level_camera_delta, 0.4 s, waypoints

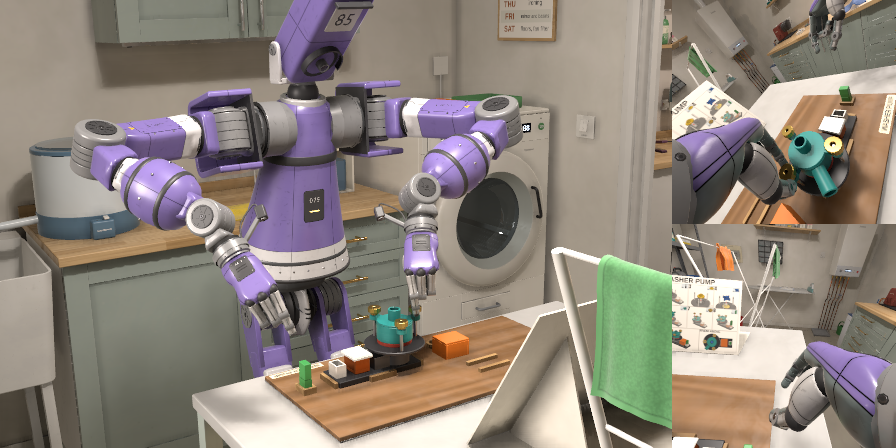R -97 500 1323, 46 88 12, 26 0 -97, 20, tips 15 23 125, 15 71 126, 7 43 74, -10 41 65. L 137 541 1509, 1 100 0, 5 -1 100, 10, tips 15 -29 124, 15 -64 126, 7 -44 63, -10 -42 56. Base. Camera 665, -1 24 97, 100 3 0

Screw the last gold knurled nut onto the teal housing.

R500500500500500500499t500501500i500499500m500500500r500500500 L500500501501555501490t500489497i502514496m500500500r500501500 B500500500
